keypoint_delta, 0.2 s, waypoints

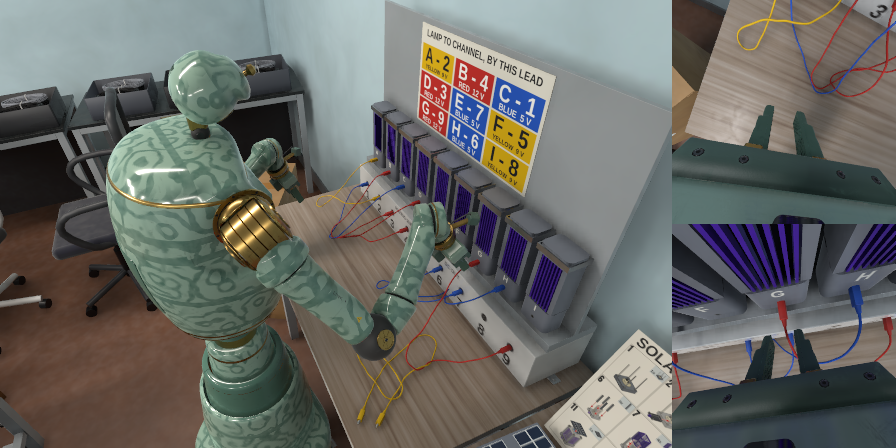R 272 787 803, 47 85 22, 41 0 -91, 28. L -180 825 1188, 32 93 19, 53 -1 -85, 28. Base. Camera 981, -4 63 78, 100 6 0

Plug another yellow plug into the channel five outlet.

R456505477476501516493501527 L500500500 B500500500
